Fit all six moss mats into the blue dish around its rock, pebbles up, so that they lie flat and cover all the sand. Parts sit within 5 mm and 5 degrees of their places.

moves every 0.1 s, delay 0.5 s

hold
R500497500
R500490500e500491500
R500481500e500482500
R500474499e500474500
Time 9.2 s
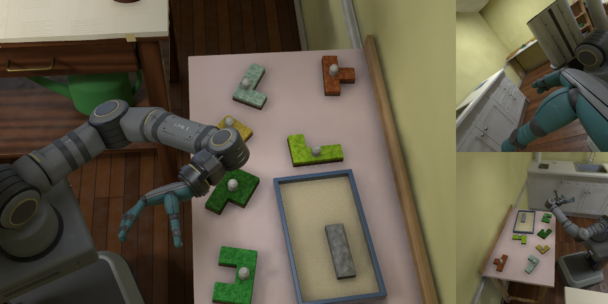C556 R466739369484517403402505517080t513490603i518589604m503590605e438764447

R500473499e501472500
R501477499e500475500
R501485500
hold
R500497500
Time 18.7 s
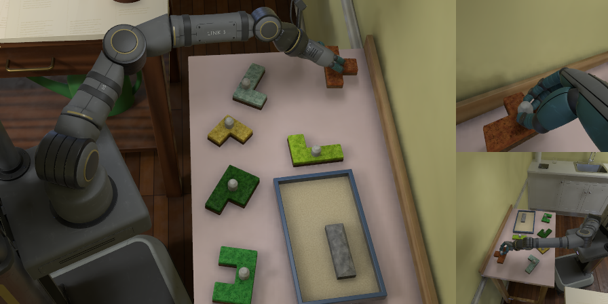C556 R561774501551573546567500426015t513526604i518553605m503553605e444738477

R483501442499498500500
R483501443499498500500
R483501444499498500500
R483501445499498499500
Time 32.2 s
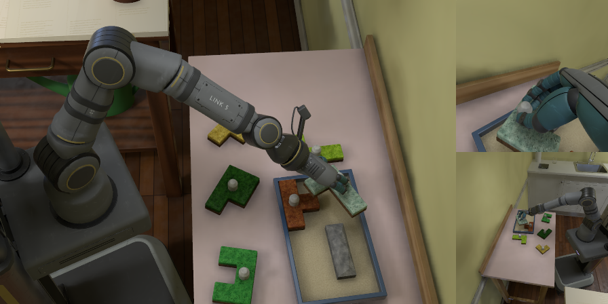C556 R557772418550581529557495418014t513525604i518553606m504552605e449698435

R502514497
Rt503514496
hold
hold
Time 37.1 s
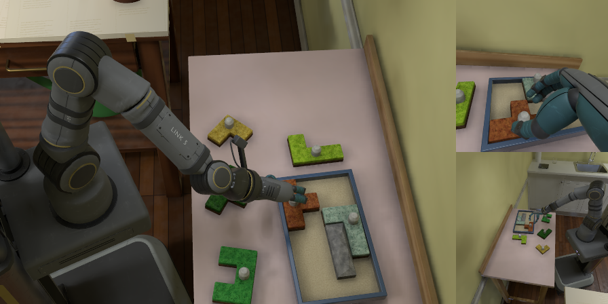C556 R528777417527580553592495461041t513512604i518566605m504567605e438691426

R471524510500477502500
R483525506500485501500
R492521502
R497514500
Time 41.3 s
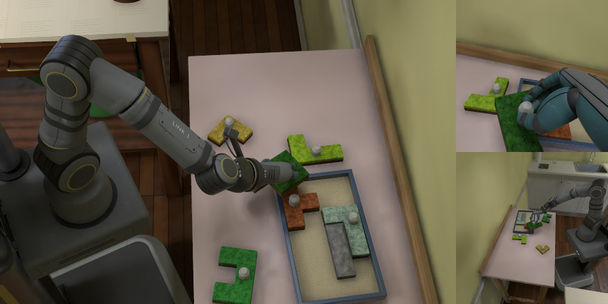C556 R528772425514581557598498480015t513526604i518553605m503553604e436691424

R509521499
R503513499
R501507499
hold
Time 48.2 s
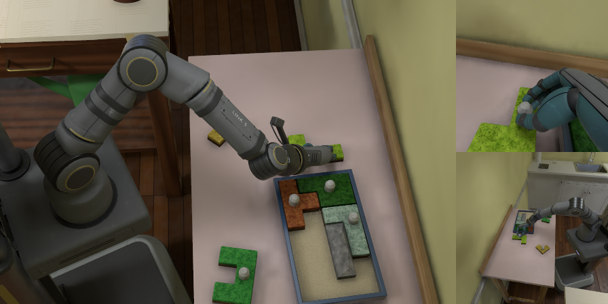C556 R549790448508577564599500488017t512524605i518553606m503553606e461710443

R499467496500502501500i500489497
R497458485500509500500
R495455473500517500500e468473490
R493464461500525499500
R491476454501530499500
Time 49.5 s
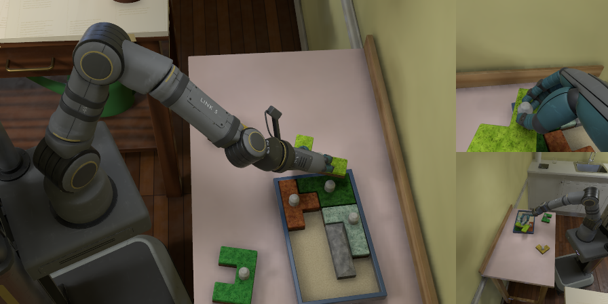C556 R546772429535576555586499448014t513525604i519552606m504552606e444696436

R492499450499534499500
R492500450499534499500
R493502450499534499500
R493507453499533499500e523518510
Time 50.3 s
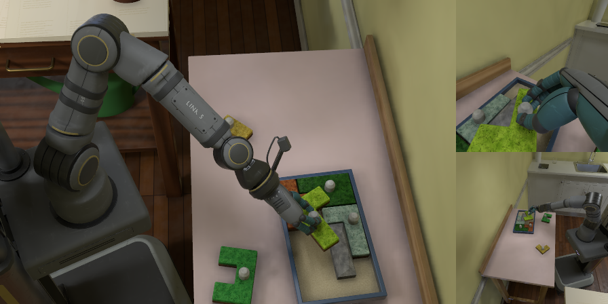C556 R541772395564575515525498403014t512525604i519552606m504552606e443699446

R499513496
hold
hold
hold
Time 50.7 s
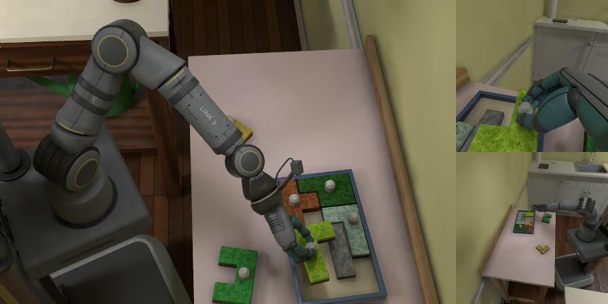C556 R539776380566575493493497400014t512525604i519552606m504552606e451706449

hold
hold
hold
R501499501
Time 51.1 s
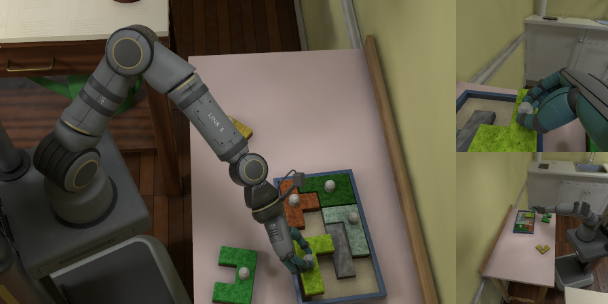C556 R538781378565575489487496401014t512525604i519552606m504552606e455710451

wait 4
Rt502514496
R500500499500501502500
R500501499500502503500
R500501499500502503500
R500502499
R500503500
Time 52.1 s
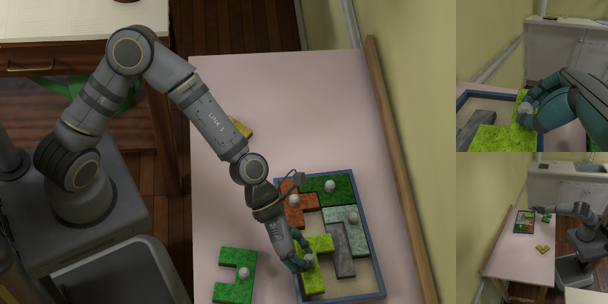C556 R538781378565575489487496401014t512525604i519552606m504552606e455710451

R500504500500500501500
R500505500
R500506500
R500507500
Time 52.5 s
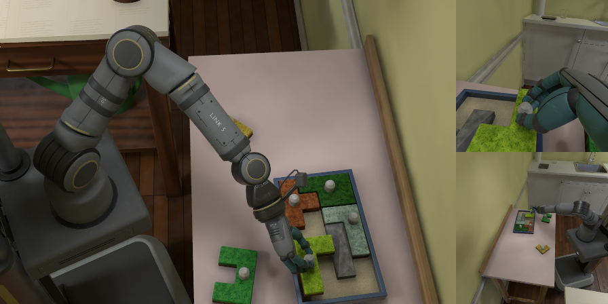C556 R538781378563576488486496401014t513524604i519551606m504552606e455709450

R500507499
R500508499
R500508498
R501507498500501500500
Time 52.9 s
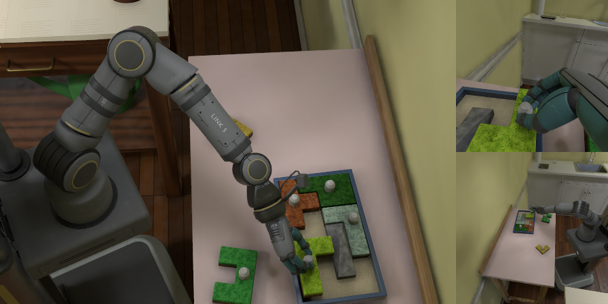C556 R538783378562577488486496401014t513524604i519551606m504552606e456710450

R501506498
R501506499
R500505499
hold
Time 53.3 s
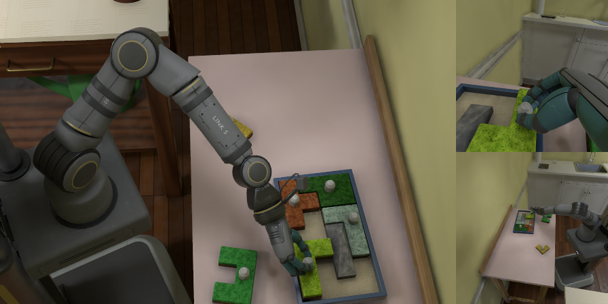C556 R538785378562577487486495401014t513524604i519551606m504552606e457711450

hold
hold
R500500500
hold
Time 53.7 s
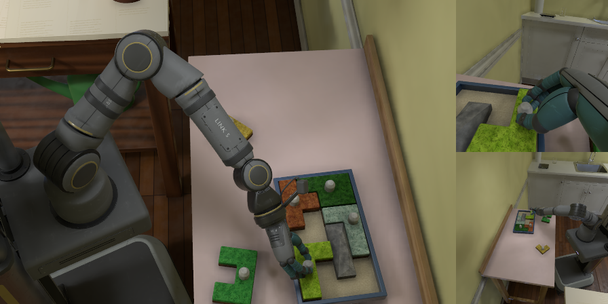C556 R538787377562577487485495401014t513524604i519551606m504552606e459713451

hold
Rt501508498i499495498m500497498
R500499500t500501500i500499500m500499500
Rt500499500i500501500m500501500
Rt500499500i500501500m500502500
R501498500t500498500i500502500m500502500
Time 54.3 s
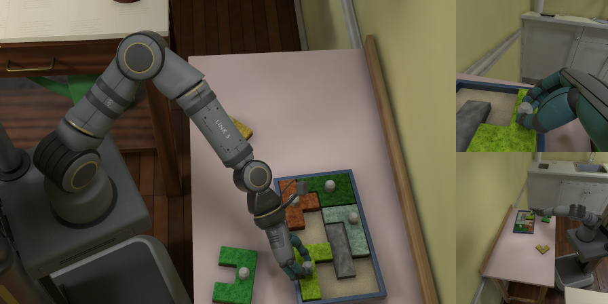C556 R538788377562577487485495401015t513524604i519552606m504552606e459714451

R501497500t500498500i500503500m500503500
R500492500t500493500i500508500m500508500
R500485501500499500500t500499500i499503500m500503500
R500476508500494500500t500495500i499506500m500506500
R500471516500487500500t500493500i499508500m500508500
R499474528500478501500t500494500m500507499
R497483538500471501500
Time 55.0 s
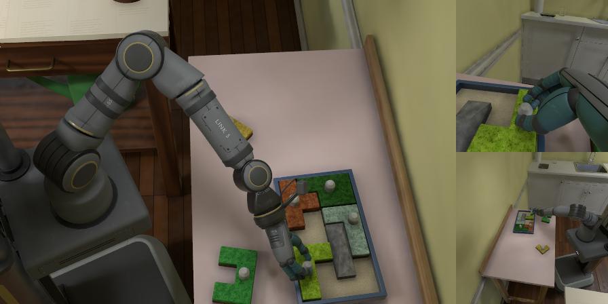C556 R538788377562577487485495401021t513521605i519555606m504555606e459714451

R496491545501466501500
R496497548501464501500
R495499549501463501500e477486495
R493500549500463501500e481487493
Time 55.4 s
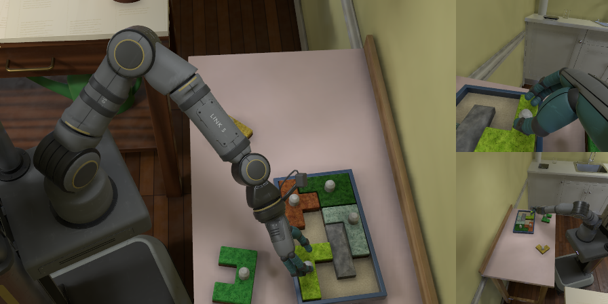C556 R538781379563577490490495401034t512516605i518562606m504563606e454709450

R491500550501463501500e483487489
R489500549501463502500e485486483
R487500549500463502500e487485479
R484500549500463502500e488486477
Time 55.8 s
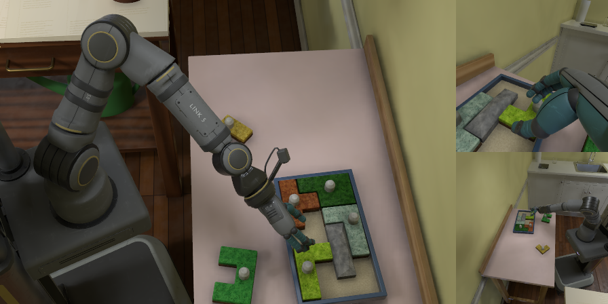C556 R537777393562578512525496403041t512513605i518567606m504566605e445702449

R482500549500463501500
R479500549500462501500
R477500549500462501500
R475499550500462501500e495494485
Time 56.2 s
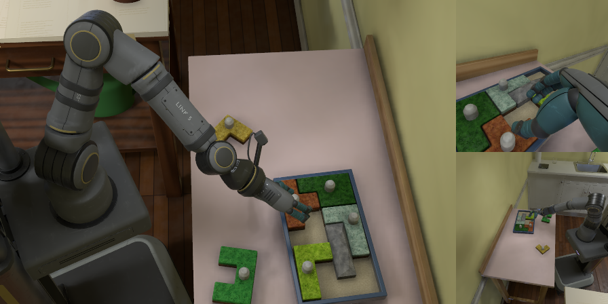C556 R534777410550578536562497421041t512512605i518567606m504566605e439698446

R472499550500463501500e496496490
R470500550499463502500e497498495
R467500550499463502500e498499498
R466502550499463501500
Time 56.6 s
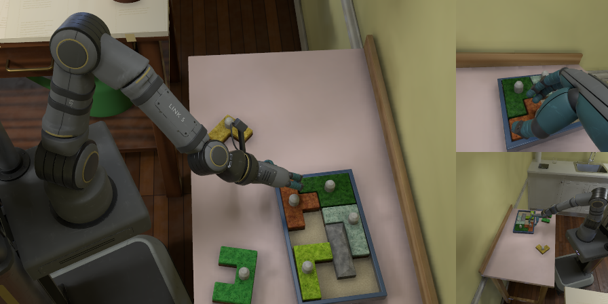C556 R528777427531579553588497453041t512512605i518567606m504566605e435694439

R464504550499463501500
R464509549499464501500
R469516542500469501500
R475523533500476501500
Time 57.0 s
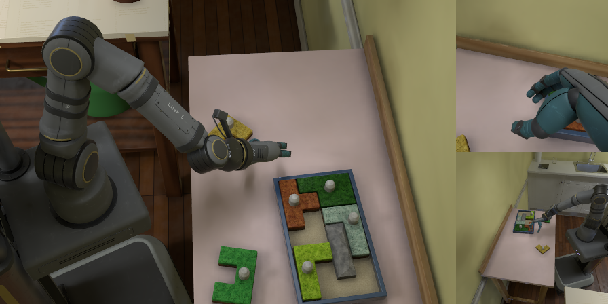C556 R519777443506580560600498493041t512512605i518567606m504566605e433692435

R485525521500485500500
R492522510
R498515503
hold
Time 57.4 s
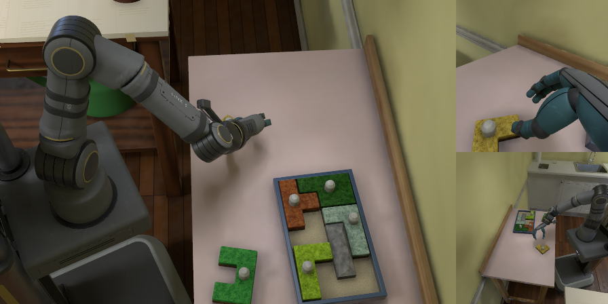C556 R506778460481581555594499534041t512512605i518567606m504566605e433692436

hold
hold
hold
R500504500500500501500
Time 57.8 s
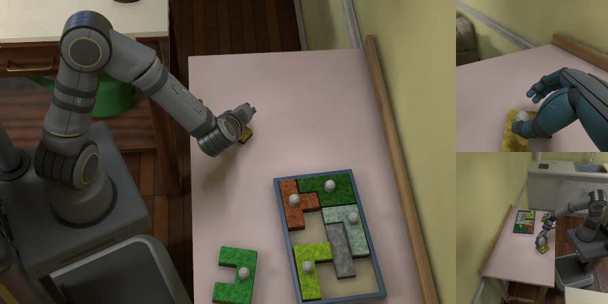C556 R499786468469581550585500553041t512512605i518567606m504566605e438696444

R500507500t500504500i500497499m500498500
R500509500t500510500i500491499m500492500
R500507499t500513500i500487500m500488500
R500505499t500512500i500489500m500488500
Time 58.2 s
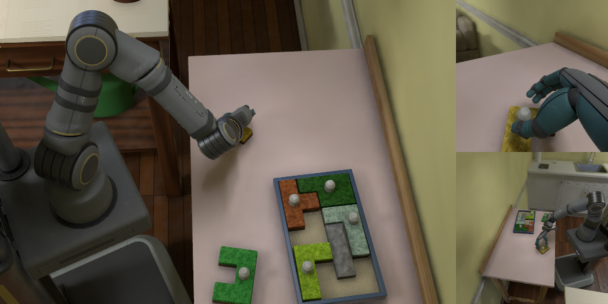C556 R499788468469581550584500554041t512512605i518567606m504566605e439697445

Rt500505500i500494500m500494500
Rt501504499i500498499m500500499
Rt501510497i500494498m500499499
Rt501514495i500492497m500497498
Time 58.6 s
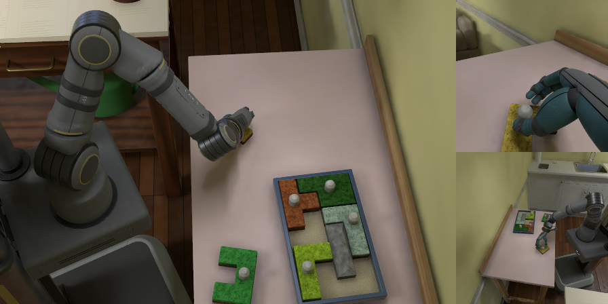C556 R499790468468581550584500554030t512518605i518561605m504562605e440698446

R501499500
R501496500t501513496i499490497m500495499
R501491500e494497498
R501482499
R502472498500502500500
R508462492501507500500
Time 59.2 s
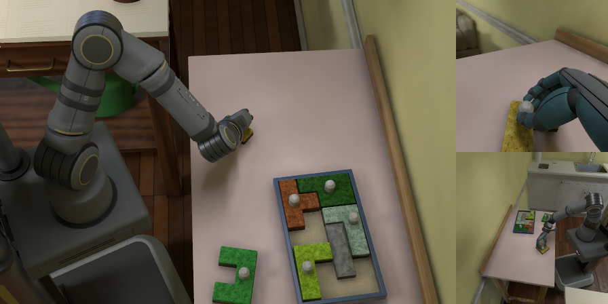C556 R499791468468581550584500554015t513526604i518555605m504554604e441699447

R514457485502514501500
R522463476503523501500
R528473470504529501500
R531485466504533501500e488492468
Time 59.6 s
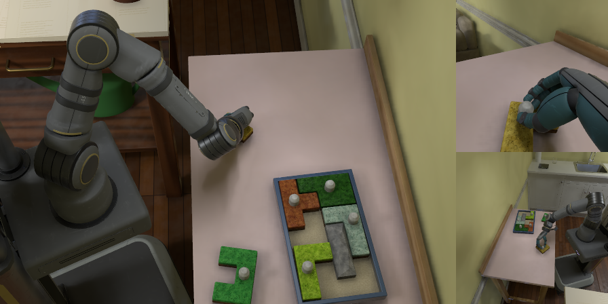C556 R499787468468581549584500553015t513526604i518554605m503554605e440698446

R533492465504534500500
R532497465503535500500
R530500465503535499500
R529501464502535499500
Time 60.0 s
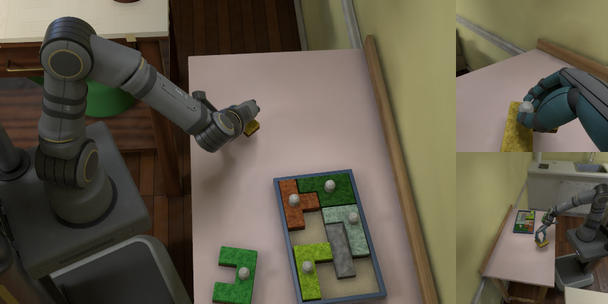C556 R504775463477580556592500539015t513526604i518554605m503554605e432691434

R528501465502535499500e499499490
R526501465501535500500e500500503
R524501465500535500500e501503523
R522501466499535500500
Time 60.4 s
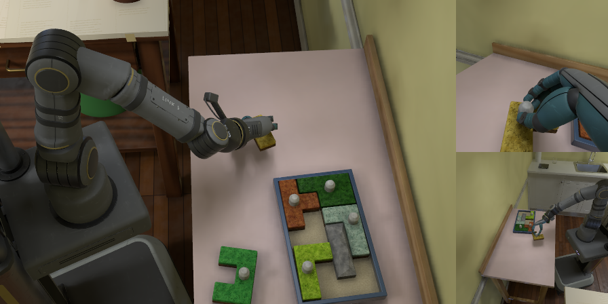C556 R515772453500577564600499501015t513526604i518554605m503554605e428689425

R522500467499535499500
R521499467498535499500
R520499466498535500500
R519499466497535501500
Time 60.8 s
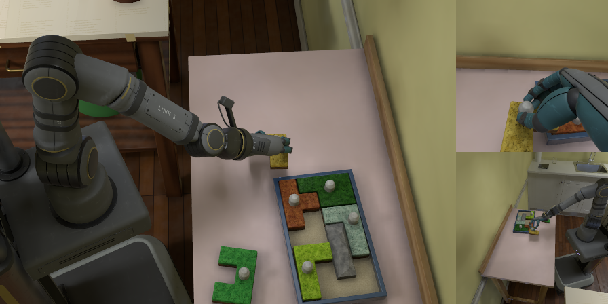C556 R525772441525575561593499463015t513526604i518554605m503554605e428689421

R517499466497535501500
R516499467497534502500
R515500467498534503500
R514500466498534504500
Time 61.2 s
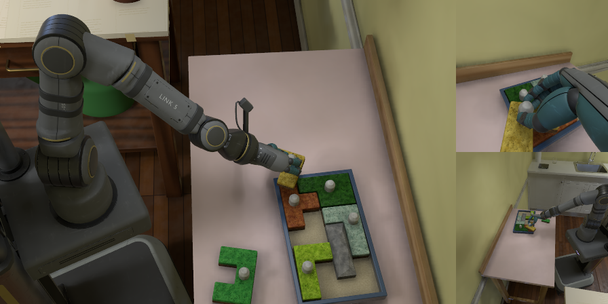C556 R532772430546576546572498430015t513526604i518554605m503554605e429691436

R513501466498535504500e531521514
R512504467498534505500
R511507468499533505500
R509515472499527504500
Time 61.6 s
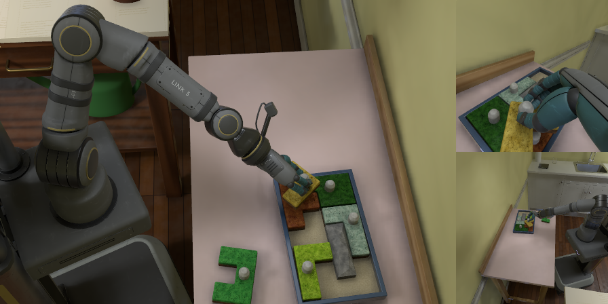C556 R538772418558578523540497408015t513526604i518554605m503554605e433698450

R507521479500521503500m500495497
R504523487500513502500
R502521493
R500514497
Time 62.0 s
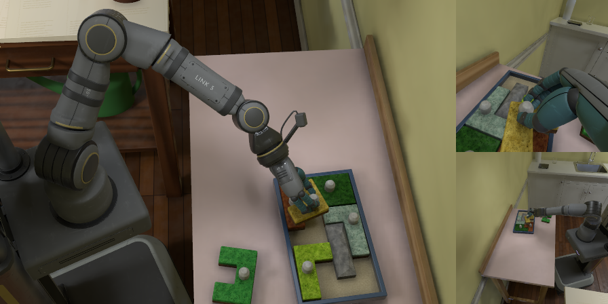C556 R542772406558581499503496400015t513526604i518554605m503554605e442705455

hold
hold
hold
hold
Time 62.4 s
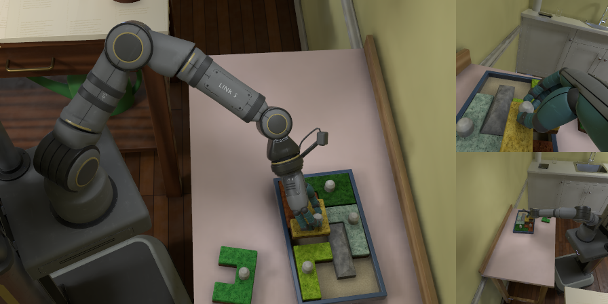C556 R544779399554583485480496402015t513526604i518554605m503553604e453712456

hold
R500500500500499498500
R500501501500498497500
R499502501500497497500
R500502501500497497500
